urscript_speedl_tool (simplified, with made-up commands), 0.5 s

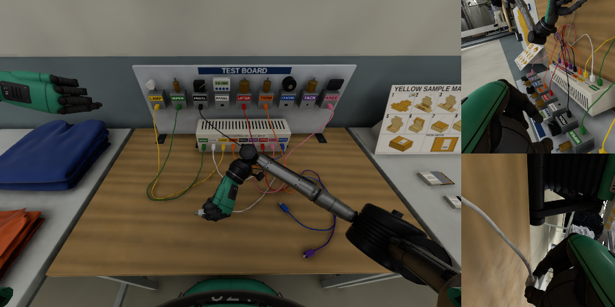R -77 493 219, -79 61 -5, 11 6 -99, 2, tips 17 35 124, 16 59 125, 7 45 63, -10 42 56, -22 42 51. L -358 217 382, 27 49 83, -94 -6 34, 12, tips 16 -28 124, 15 -65 126, 6 -43 74, -10 -40 66, -21 -39 59. Base. Head 0 43. Camera 566, 0 73 69, 100 0 0

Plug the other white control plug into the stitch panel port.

right: speedl(in_tool([-0.036, -0.129, -0.063, 0.54, 0.04, 0.42]), a=5)
right: rq_move(255)
right: set_thumb([0.000, 0.000, 0.000])
right: set_index([0.000, 0.000, 0.000])
right: set_middle([0.000, 0.000, 0.000])
right: set_ring([0.000, 0.000, 0.000])
right: set_little([0.000, 0.000, 0.000])
left: speedl(in_tool([0.000, 0.000, 0.000, 0.00, 0.00, 0.00]), a=5)
left: rq_move(224)
left: set_thumb([0.000, 0.000, 0.000])
left: set_index([0.000, 0.000, 0.000])
left: set_middle([0.000, 0.000, 0.000])
left: set_ring([0.000, 0.000, 0.000])
left: set_little([0.000, 0.000, 0.000])
set_base([0.000, 0.000, 0.000])
set_head([0.00, 0.00])
